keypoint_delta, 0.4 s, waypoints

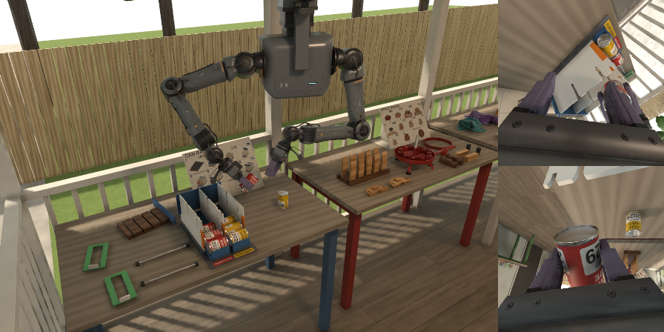R -35 811 1445, 67 74 2, -32 26 91, 53. L 71 800 1522, -48 82 -32, -28 -48 -83, 74. Base. Camera 1872, -2 44 90, 100 4 0

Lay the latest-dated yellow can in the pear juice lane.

R411492493418561510410539487 L511583571567569546589507560 B500500500
